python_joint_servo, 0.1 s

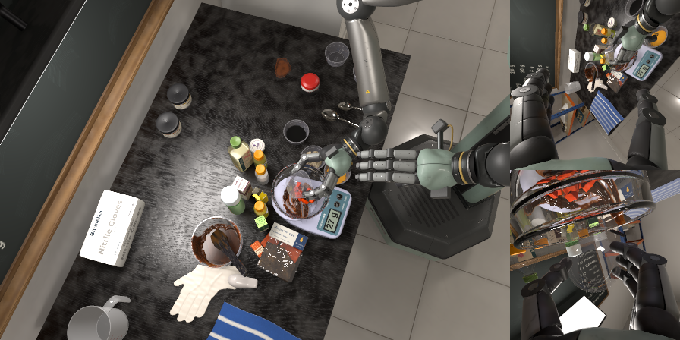R joints 58 35 -122 101 61 -51 -20, 609 -110 161, 94 15 -31, -9 98 20, 67, tips 0 -45 145, 23 31 146, 0 40 147, -23 35 146. L joints 99 37 -84 139 -72 -32 159, 488 8 422, 61 -43 -66, -59 30 -75, 126, tips 0 76 145, 23 -74 147, 0 -74 147, -23 -74 147. Torso joints 817. Camera 765 155 1238, -4 -32 -95, -91 41 -9
right.servo_j([1.016, 0.610, -2.129, 1.758, 1.058, -0.885, -0.341])
right.gripper.move(0.067)
right.move_thumb(0.000, -0.045, 0.145)
right.move_index(0.023, 0.031, 0.146)
right.move_middle(0.000, 0.040, 0.147)
right.move_ring(-0.023, 0.035, 0.146)
left.servo_j([1.728, 0.645, -1.467, 2.429, -1.254, -0.550, 2.776])
left.gripper.move(0.126)
left.move_thumb(0.000, 0.076, 0.145)
left.move_index(0.023, -0.074, 0.147)
left.move_middle(0.000, -0.074, 0.147)
left.move_ring(-0.023, -0.074, 0.147)
torso.move(0.817)

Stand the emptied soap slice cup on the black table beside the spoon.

right.servo_j([1.012, 0.729, -1.990, 1.928, 0.829, -0.968, -0.041])
right.gripper.move(0.053)
right.move_thumb(0.000, -0.036, 0.144)
right.move_index(0.023, 0.031, 0.145)
right.move_middle(0.000, 0.030, 0.146)
right.move_ring(-0.023, 0.031, 0.146)
left.servo_j([1.729, 0.645, -1.467, 2.429, -1.255, -0.550, 2.777])
